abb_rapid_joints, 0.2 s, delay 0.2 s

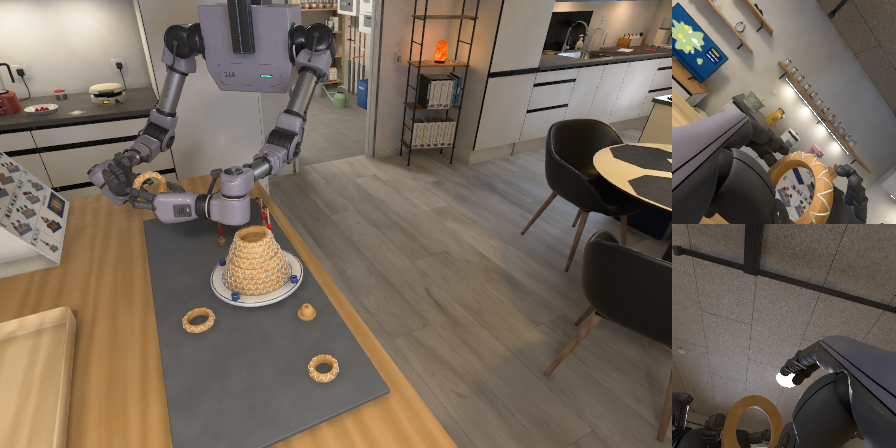R joints 3 24 88 158 -57 -105, 509 -178 1132, 57 82 0, 13 -9 99, 93, tips 15 -7 124, 25 101 126, 5 101 126, -11 40 66, -27 38 59. L joints 35 -13 63 81 -79 3, 557 -116 1130, -54 -84 0, -84 53 -11, 79, tips 15 1 125, 25 -97 127, 5 -89 125, -12 -43 56, -28 -40 51. Torso joints 663. Base. Camera 1376 458 1583, -84 -11 -53, -14 99 1
T_ROB_R: MoveAbsJ [2.8,24.2,88.5,157.8,-57.1,-104.9], vmax, fine, tool0;
T_ROB_R: g_MoveTo 93.1;
T_ROB_R: Set_thumb [15.3,-7.2,124.3];
T_ROB_R: Set_index [25.5,100.9,125.5];
T_ROB_R: Set_middle [5.0,100.9,125.6];
T_ROB_R: Set_ring [-11.3,40.4,65.7];
T_ROB_R: Set_little [-27.0,37.6,59.2];
T_ROB_L: MoveAbsJ [35.5,-13.1,62.7,81.1,-79.2,3.3], vmax, fine, tool0;
T_ROB_L: g_MoveTo 79.1;
T_ROB_L: Set_thumb [15.4,0.8,125.0];
T_ROB_L: Set_index [25.1,-97.4,126.8];
T_ROB_L: Set_middle [5.0,-89.2,125.0];
T_ROB_L: Set_ring [-11.8,-42.9,55.6];
T_ROB_L: Set_little [-27.6,-39.6,51.0];
Set_torso [663.2];
Set_base [0.0,0.0,0.0];

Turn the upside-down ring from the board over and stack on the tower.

T_ROB_R: MoveAbsJ [2.9,24.0,88.3,157.7,-57.2,-104.9], vmax, fine, tool0;
T_ROB_R: g_MoveTo 92.5;
T_ROB_R: Set_thumb [15.2,-6.6,125.0];
T_ROB_R: Set_index [25.8,100.9,125.6];
T_ROB_R: Set_middle [5.0,100.7,125.6];
T_ROB_R: Set_ring [-11.5,40.4,65.8];
T_ROB_R: Set_little [-27.4,37.7,58.8];
T_ROB_L: MoveAbsJ [35.6,-12.6,63.4,80.1,-80.3,3.2], vmax, fine, tool0;
T_ROB_L: g_MoveTo 64.4;
T_ROB_L: Set_thumb [15.2,-7.8,126.2];
T_ROB_L: Set_index [25.5,-97.4,126.8];
T_ROB_L: Set_middle [5.0,-82.9,124.4];
T_ROB_L: Set_ring [-11.6,-42.1,56.2];
T_ROB_L: Set_little [-27.4,-39.7,50.9];
